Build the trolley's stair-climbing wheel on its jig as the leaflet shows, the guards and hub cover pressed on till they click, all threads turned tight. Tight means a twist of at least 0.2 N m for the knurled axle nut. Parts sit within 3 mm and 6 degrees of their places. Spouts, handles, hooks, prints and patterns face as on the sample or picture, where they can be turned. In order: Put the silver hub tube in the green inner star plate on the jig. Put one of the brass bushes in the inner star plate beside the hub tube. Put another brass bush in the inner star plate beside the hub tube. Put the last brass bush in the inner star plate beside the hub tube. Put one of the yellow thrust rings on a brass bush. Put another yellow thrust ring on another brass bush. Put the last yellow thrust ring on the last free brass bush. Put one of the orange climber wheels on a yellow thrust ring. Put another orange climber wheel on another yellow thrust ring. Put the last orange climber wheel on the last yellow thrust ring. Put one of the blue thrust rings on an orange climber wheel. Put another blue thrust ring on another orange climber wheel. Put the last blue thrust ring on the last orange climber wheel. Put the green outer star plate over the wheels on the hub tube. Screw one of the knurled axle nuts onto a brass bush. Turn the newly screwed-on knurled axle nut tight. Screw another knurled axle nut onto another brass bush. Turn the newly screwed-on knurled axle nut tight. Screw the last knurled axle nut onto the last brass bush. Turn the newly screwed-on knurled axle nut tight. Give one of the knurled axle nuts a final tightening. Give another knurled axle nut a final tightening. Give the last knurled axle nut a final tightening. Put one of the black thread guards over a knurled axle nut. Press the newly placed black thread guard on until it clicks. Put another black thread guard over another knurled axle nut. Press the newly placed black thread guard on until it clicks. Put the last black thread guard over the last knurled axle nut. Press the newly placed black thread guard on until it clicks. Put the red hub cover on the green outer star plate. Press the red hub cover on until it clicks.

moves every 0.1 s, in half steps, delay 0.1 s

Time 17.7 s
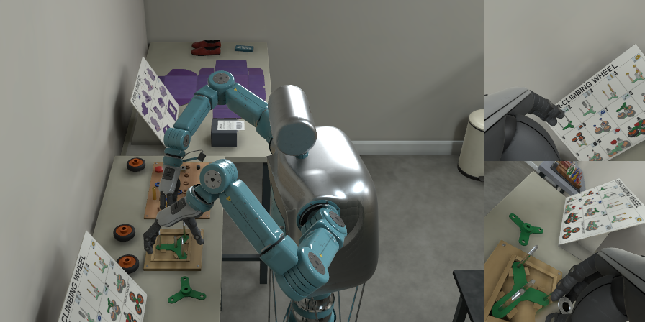C535 R446825649500600499468499405014t516533624i524560625m506563626e486763735 L466751521500600500598500519096t515512623i521394624m504394625e539747494

R508500562502508500500 B502512521
R507498556502508500500 B501511520
R507498550500508500500 B501510518
R507500548500508500500 B501509516
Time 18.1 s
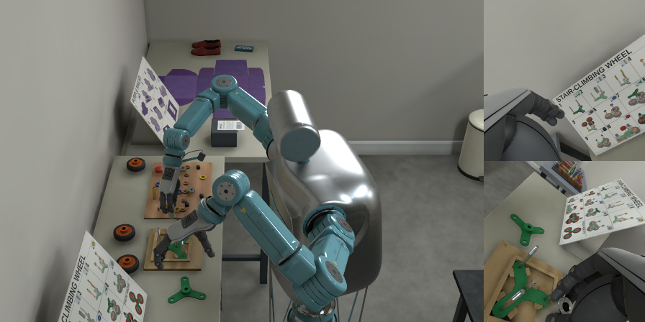C535 R446825649500600500468500405014t516533624i524560625m506563626e489765733 L472751511500600500597500524096t515512623i521394624m504394625e545747489

R504502542 B501508514
R503500534500504500500i498493498m499489495 B501507512
R503498528500504500500 B501506510
R502498522500504500500 B501504507
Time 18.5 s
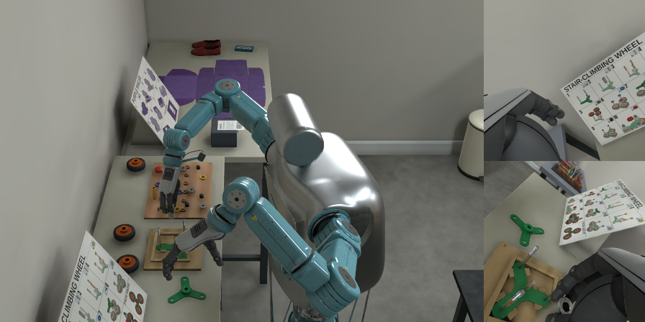C535 R446825649500600500468500405014t516533624i524561625m506563625e492769732 L478751504500600500596500528096t515512623i521394624m504394625e553747483

R501500514 B501503505
R501500508
hold
hold
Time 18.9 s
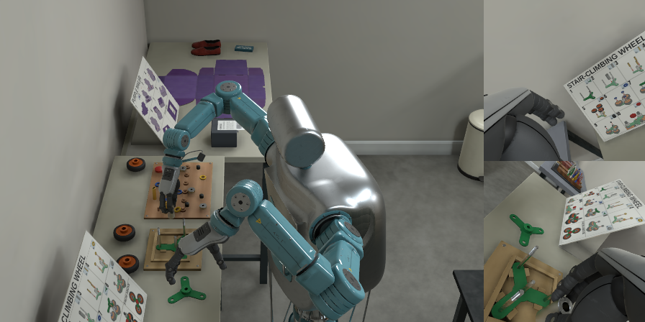C535 R446825649500600500468500405014t516533624i523561625m505563625e492770731 L479751502500600500596500529096t515512623i521394624m504394625e554747483

R503500488
R508502473e483482488 Le500500500
R512504455e472468477
R513506443500502500500e461460466
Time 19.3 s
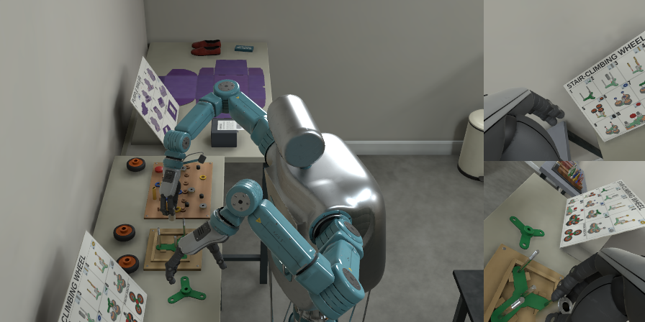C535 R448826644500600500468500405014t516533624i523561625m505563625e489766729 L479751502500600500596500529096t515512623i521394624m504394625e554747483

R512510441e458460462
R513512449e462466459
R509508469e477478474
hold
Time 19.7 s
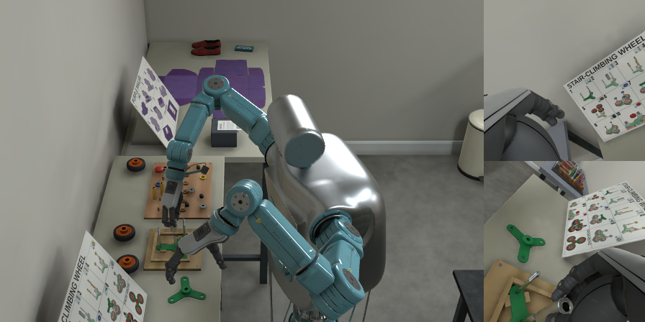C535 R450828634500600500467500405014t516533624i523561625m505563625e482760722 L479751502500600500596500529096t515512623i521394624m504394625e554747483

hold
hold
R502510500498500502500
R504520498496500502500t500517494
